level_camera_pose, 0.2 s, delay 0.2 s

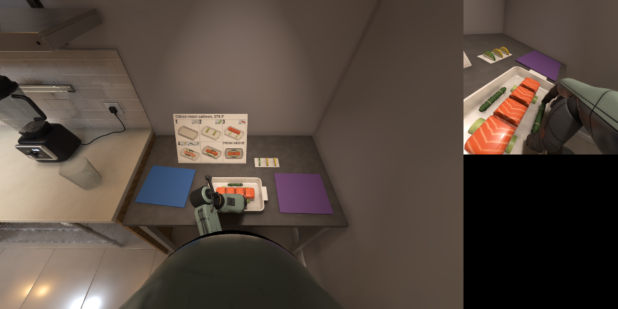R 10 818 360, 0 98 22, 100 1 0, 50, tips 20 15 149, 19 113 151, 8 54 76, -14 52 67. Base. Head 0 50. Camera 1724, 0 77 64, 100 0 0
R503705340500598522600501500050t500500500i500500500m500500500r500500500 B500500500 E500500

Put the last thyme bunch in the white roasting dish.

R503709340500598519600500500036t500507500i500494501r500499500 E501500
